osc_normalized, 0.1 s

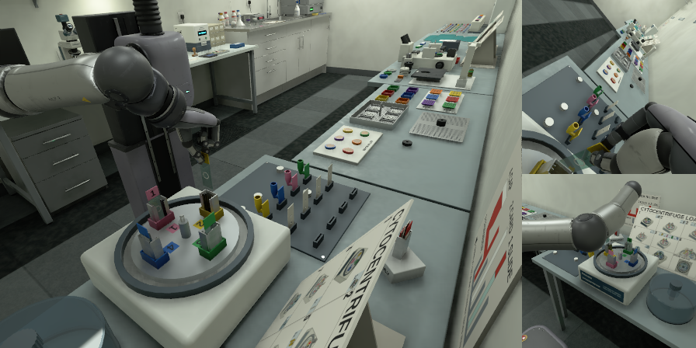R 474 -250 235, -1 6 -100, 11 99 6, 0, tips 13 33 104, 14 42 105, 5 38 53, -9 36 47. Base. Camera 854 -571 489, -52 67 -52, 81 59 -5

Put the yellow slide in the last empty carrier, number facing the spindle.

[0.002, 0.000, -0.023, 0.003, -0.002, -0.002, 1.00, 0.000, 0.000, 0.000, 0.000, 0.000, 0.000, 0.000, 0.000, 0.000, 0.000, 0.000, 0.000, 0.000, 0.000, 0.000]
